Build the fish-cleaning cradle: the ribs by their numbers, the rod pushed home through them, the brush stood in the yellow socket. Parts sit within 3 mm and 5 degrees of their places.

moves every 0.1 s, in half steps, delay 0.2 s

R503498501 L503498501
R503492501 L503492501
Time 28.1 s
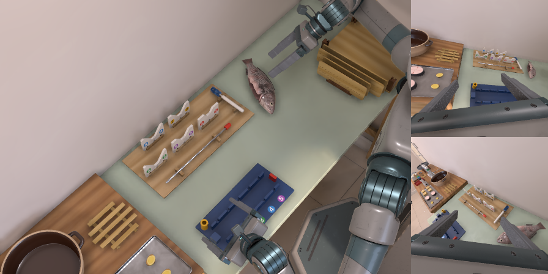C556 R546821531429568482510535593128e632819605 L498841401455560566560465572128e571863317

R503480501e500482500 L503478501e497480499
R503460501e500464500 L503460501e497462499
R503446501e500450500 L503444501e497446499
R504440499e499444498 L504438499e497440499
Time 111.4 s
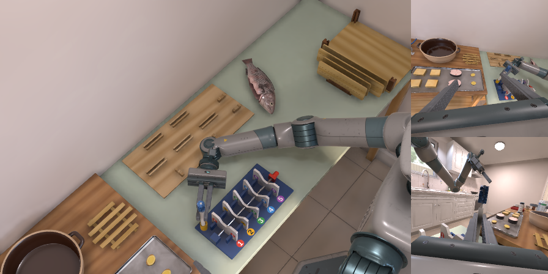C556 R484872415486499401401500514012e577855486 L471828350461560571567465566128e536849260

hold
hold
R507516507508500497500
hold
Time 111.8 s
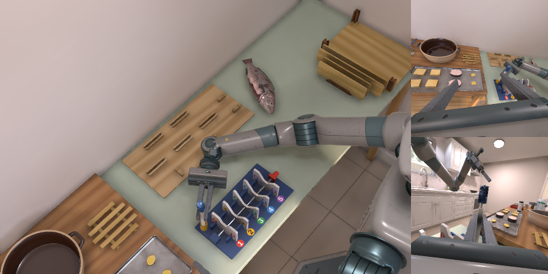C556 R485872415485500401401500515012e578855487 L471828350461560570567465566128e536849260

hold
R503500505503500498500
hold
hold
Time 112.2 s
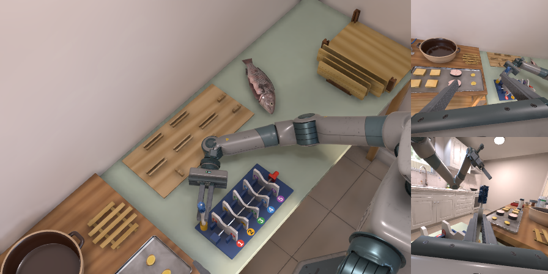C556 R485875416485503401401501515012e579855488 L471828350462560570567465566128e536849260

hold
R502500506502498499500
R502500506500496500500
R503502505498496501500
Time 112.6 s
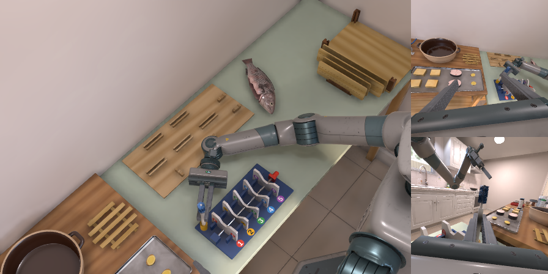C556 R485875416485503401401501515012e578855487 L471828350462560570567465566128e536849260

R503504505498496501500
R503506505498494501500
R502508503498492501500
R504512502500490500500
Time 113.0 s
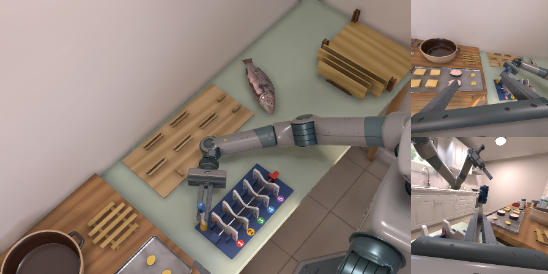C556 R485875416488502401401501512012e576854485 L471828350462560570567465566128e536849260

R504514502500490500500
R504516502500490500500
R504518502501490502500
R504520502
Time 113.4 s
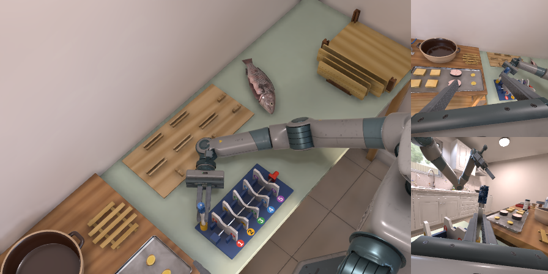C556 R485878416494501400400502506012e571851480 L471828350461560570567465566128e536849260

R504520502
R503516501
hold
hold
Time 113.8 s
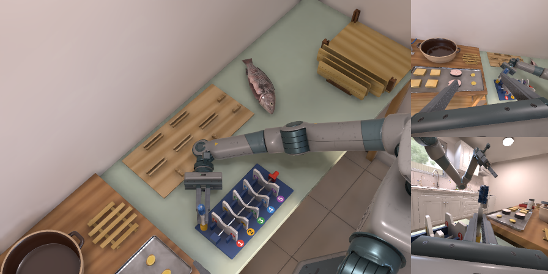C556 R485881416497500400400501503012e566849475 L471828350461560570567465566128e536849260

hold
R503504501
hold
R503504501502500499512
hold
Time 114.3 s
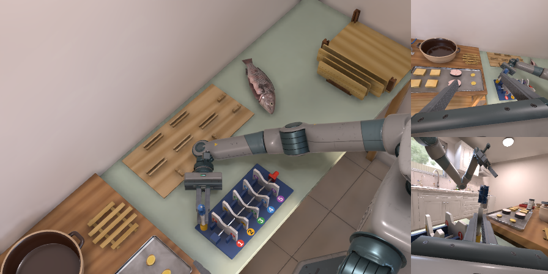C556 R485881416497500400400501503012e566849474 L471828350462560570567465566128e536849260

hold
hold
R507490507
R507482522
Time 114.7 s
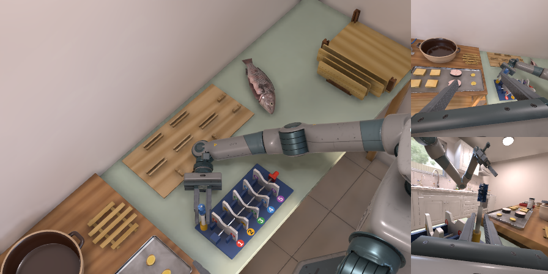C556 R485882416497501400400502503024e565849474 L471828350462560570567465566128e536849260

R508468543
R508456569
R508440584
R510418585
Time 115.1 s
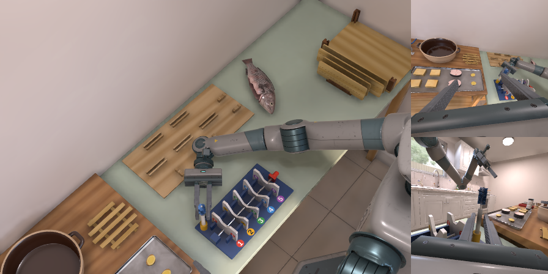C556 R485878422497501400400502503024e567847479 L471828350462560570567465566128e536849260

R507404578
R508396569
R507404556
R506422542e507464539
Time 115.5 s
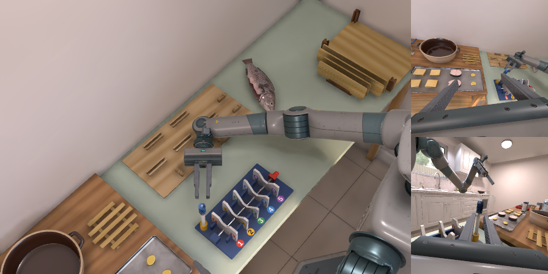C556 R486864436497501400400502503024e570842490 L471828350462560571567465566128e536850260

R505446525
R505472514
hold
hold
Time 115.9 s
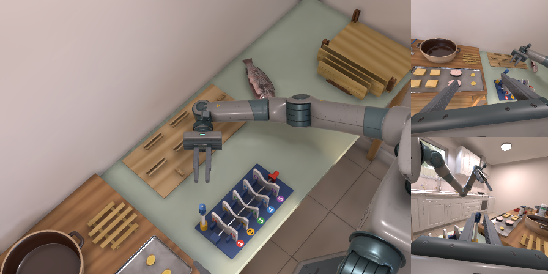C556 R486854441497501400400502503024e571838495 L471828350462560570567465566128e536850260

hold
hold
hold
R504498499
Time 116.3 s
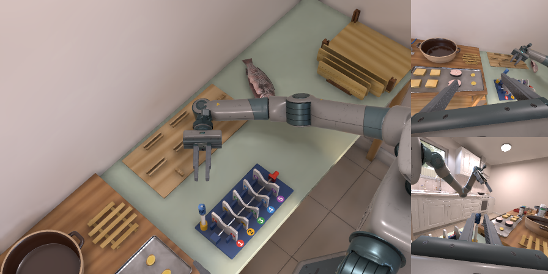C556 R486854441497501400400502503024e571838495 L471828350462560570567465566128e536850260

hold
hold
hold
hold
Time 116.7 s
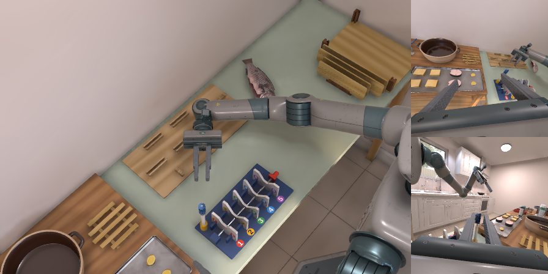C556 R486854441497501400400502503024e571838495 L471828350462560570567465566128e536850260

hold
hold
hold
hold
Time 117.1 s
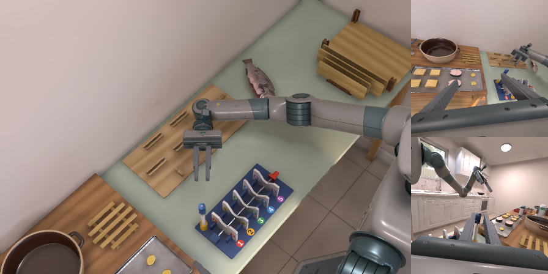C556 R486854441497501400400502503024e571838495 L471828350462560570567465566128e536850261

hold
hold
hold
hold
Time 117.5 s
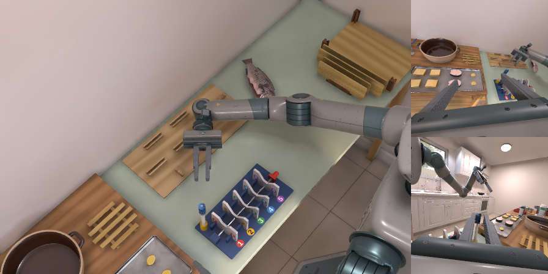C556 R486854441497501400400502503024e571838495 L471828350462560570567465566128e536849261

done
